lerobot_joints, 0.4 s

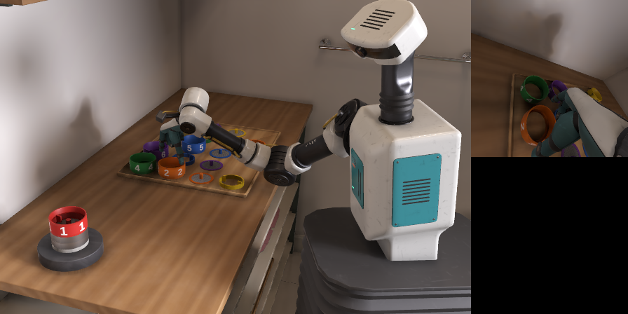R joints 35 40 98 10 -101 49, 518 -518 874, 0 0 -100, 57 -82 0, 69, tips 15 -10 124, 15 104 124, 6 43 74, -10 40 66, -21 39 59. Torso joints 227. Base. Camera 451 944 1543, -8 -90 -42, -100 7 4
{"j1.pos": 35.0, "j2.pos": 39.9, "j3.pos": 98.5, "j4.pos": 10.3, "j5.pos": -101.1, "j6.pos": 48.6, "grip.pos": 71, "thumb_x.pos": 14.8, "thumb_y.pos": -10.1, "thumb_z.pos": 123.6, "index_x.pos": 15.1, "index_y.pos": 103.7, "index_z.pos": 124.4, "middle_x.pos": 6.3, "middle_y.pos": 43.2, "middle_z.pos": 74.2, "ring_x.pos": -9.7, "ring_y.pos": 40.3, "ring_z.pos": 66.2, "little_x.pos": -20.9, "little_y.pos": 39.5, "little_z.pos": 59.0, "t1.pos": 226.6, "forward.pos": 0.0, "left.pos": 0.0, "turn_left.pos": 0.0}

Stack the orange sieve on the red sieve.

{"j1.pos": 33.4, "j2.pos": 39.9, "j3.pos": 98.2, "j4.pos": 10.4, "j5.pos": -99.4, "j6.pos": 49.4, "grip.pos": 71, "thumb_x.pos": 14.8, "thumb_y.pos": -10.2, "thumb_z.pos": 124.1, "index_x.pos": 15.1, "index_y.pos": 103.7, "index_z.pos": 124.6, "middle_x.pos": 6.3, "middle_y.pos": 43.2, "middle_z.pos": 74.3, "ring_x.pos": -9.7, "ring_y.pos": 40.3, "ring_z.pos": 66.0, "little_x.pos": -20.7, "little_y.pos": 39.5, "little_z.pos": 59.1, "t1.pos": 226.6, "forward.pos": 0.0, "left.pos": 0.0, "turn_left.pos": 0.0}
